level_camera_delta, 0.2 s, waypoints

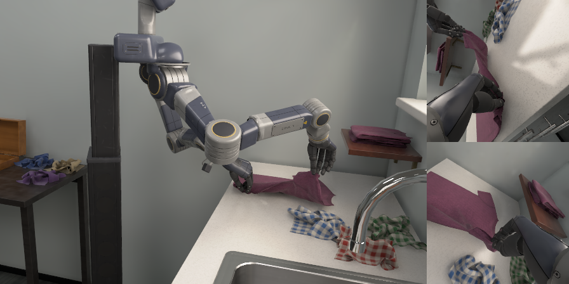R 349 387 1169, 0 100 0, 53 0 85, 0, tips 15 43 124, 22 51 126, 7 50 126, -13 47 122, -28 49 109. L 134 515 1302, 19 90 38, -94 6 33, 0, tips 16 -44 125, 21 -63 125, 4 -48 126, -13 -47 122, -28 -49 109. Base. Camera 1442, 1 25 97, 100 -5 0

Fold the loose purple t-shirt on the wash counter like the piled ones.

R500500500500500500500t506539477i496477488m498487493r500500500l501500500 L498505501501500501501t503469484i499518494m501509494r500499500l500499500 B500500500
